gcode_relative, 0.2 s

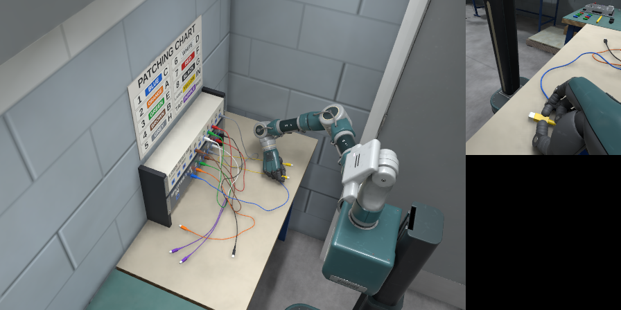R 356 -401 -3, -53 -3 -85, -20 98 8, 0, tips 18 36 105, 18 57 108, 6 44 64, -10 42 57, -22 41 51. Base. Camera 146 774 1345, 25 -65 -72, -92 -39 4

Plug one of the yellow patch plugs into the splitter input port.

G91 G1 X-0.7 Y1.3 Z12.2 A-0.3 B-0.4 C0.5 S0.1
M100 (thumb) 0.7 1.0 0.1
M100 (index) 1.0 -1.1 0.1
